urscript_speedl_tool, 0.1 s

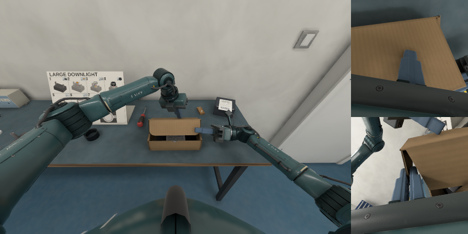R 93 388 359, -100 -9 4, -2 61 79, 4. L 19 382 448, 29 94 16, 92 -23 -33, 0. Base. Head 0 41. Camera 1324, 0 66 75, 100 0 0

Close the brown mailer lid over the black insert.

speedl(in_tool([0.002, 0.005, 0.001, -0.02, -0.01, -0.08]), a=5) # right
rq_move(224) # right
speedl(in_tool([-0.006, -0.007, 0.001, 0.00, 0.00, 0.00]), a=5) # left
rq_move(254) # left
set_base([0.000, 0.000, 0.00])
set_head([0.00, 0.00])
